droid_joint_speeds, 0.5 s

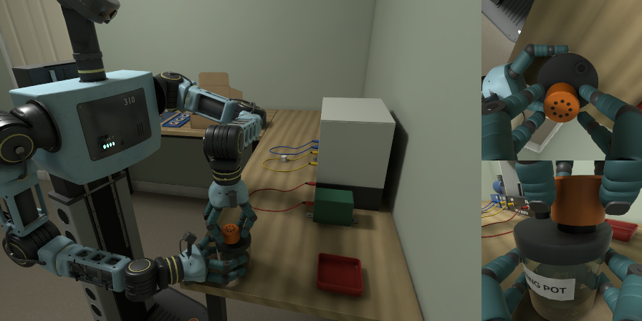R joints -15 3 -12 105 79 -47 7, 438 9 840, 51 85 -13, 86 -51 1, 75, tips 19 -45 131, 19 47 131, -19 47 131, -19 -45 132. L joints 73 14 -75 91 -107 101 120, 446 -4 925, 0 0 -100, 68 73 0, 39, tips 18 28 131, 19 -28 132, -19 -28 131, -19 27 131. Torso joints 683. Base. Camera 774 -462 1364, -49 77 -42, 85 52 -4

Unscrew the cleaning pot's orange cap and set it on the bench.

[0.00, 0.00, 0.00, 0.00, 0.00, 0.00, 0.00, 0.46, 0.000, 0.000, 0.000, 0.000, 0.000, 0.000, 0.000, 0.000, 0.000, 0.000, 0.000, 0.000, 0.08, 0.02, -0.10, 0.01, 0.08, -0.07, -1.33, 0.78, 0.000, -0.016, 0.000, 0.000, 0.018, 0.000, 0.000, 0.017, 0.000, 0.000, -0.016, 0.000, 0.000, 0.000, 0.000, 0.000]
